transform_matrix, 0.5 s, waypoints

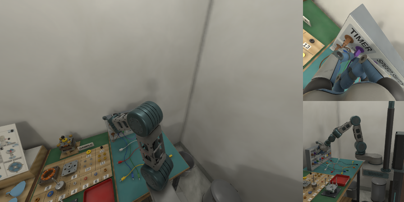R 671 129 181, 70 1 -71, 2 -100 0, 0, tips 0 -11 158, -23 0 94, 0 8 157, 17 0 122. Base. Camera 21 126 762, 79 -35 -51, -41 -91 0
matrix: 0.710 0.023 0.704 0.671 0.020 -1.000 0.013 0.129 0.704 0.005 -0.710 0.181; gripper: 0.000; thumb: 0.000 -0.011 0.158; index: -0.023 0.000 0.094; middle: 0.000 0.008 0.157; ring: 0.017 0.000 0.122
base: 0.000 0.000 0.000

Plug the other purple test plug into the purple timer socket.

matrix: 0.706 0.021 0.708 0.692 0.017 -1.000 0.012 0.128 0.708 0.003 -0.706 0.183; thumb: 0.000 0.002 0.152; index: -0.024 0.000 0.099; middle: 0.000 -0.003 0.148; ring: 0.025 0.000 0.109
base: 0.001 0.000 0.000
